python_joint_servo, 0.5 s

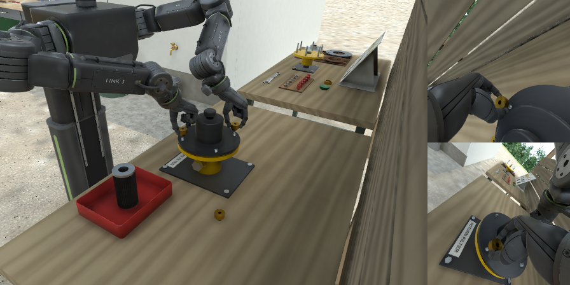R joints 101 44 -110 114 102 -39 -14, 451 -54 154, 0 0 -100, 21 98 0, 11, tips 12 23 104, 13 56 105, 5 38 53, -8 36 47, -18 35 43. L joints 109 16 -120 96 70 -76 114, 565 61 154, 0 0 -100, -87 -49 0, 11, tips 12 -23 104, 13 -56 105, 5 -38 53, -8 -36 47, -18 -35 43. Torso joints 757. Base. Camera 906 -682 572, -42 75 -51, 86 51 4
right.servo_j([1.771, 0.763, -1.929, 1.987, 1.773, -0.677, -0.251])
right.gripper.move(0.011)
right.move_thumb(0.012, 0.023, 0.104)
right.move_index(0.013, 0.056, 0.105)
right.move_middle(0.005, 0.038, 0.053)
right.move_ring(-0.008, 0.036, 0.047)
right.move_little(-0.018, 0.035, 0.043)
left.servo_j([1.896, 0.275, -2.095, 1.675, 1.215, -1.329, 1.991])
left.gripper.move(0.011)
left.move_thumb(0.012, -0.023, 0.104)
left.move_index(0.013, -0.056, 0.105)
left.move_middle(0.005, -0.038, 0.053)
left.move_ring(-0.008, -0.036, 0.047)
left.move_little(-0.018, -0.035, 0.043)
torso.move(0.757)
base.move(0.000, 0.000, 0.000)

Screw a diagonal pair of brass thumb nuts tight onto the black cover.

right.servo_j([1.793, 0.757, -2.000, 2.095, 1.318, -0.644, 0.419])
right.gripper.move(0.000)
right.move_thumb(0.014, 0.038, 0.100)
right.move_index(0.015, 0.042, 0.100)
right.move_ring(-0.008, 0.035, 0.047)
left.servo_j([1.894, 0.359, -2.133, 1.754, 1.097, -1.125, 1.779])
left.gripper.move(0.000)
left.move_thumb(0.013, -0.038, 0.100)
left.move_index(0.015, -0.041, 0.100)
